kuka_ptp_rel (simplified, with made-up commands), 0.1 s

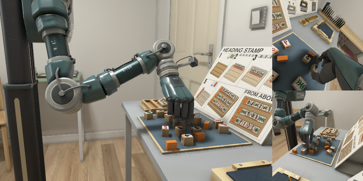R joints 6 24 2 110 -13 -109 75, 439 -380 45, 1 1 -100, 12 -99 -1, 19, tips 16 23 124, 15 71 125, 6 44 74, -10 40 66, -21 39 60. Torso joints 727. Base. Camera 196 -936 263, 19 96 -20, 98 -19 0

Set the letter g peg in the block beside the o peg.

PTP_REL {A1 -0.19, A2 -0.15, A3 -0.07, A4 -0.30, A5 -0.12, A6 0.45, A7 0.21}
GRIP(19.5)
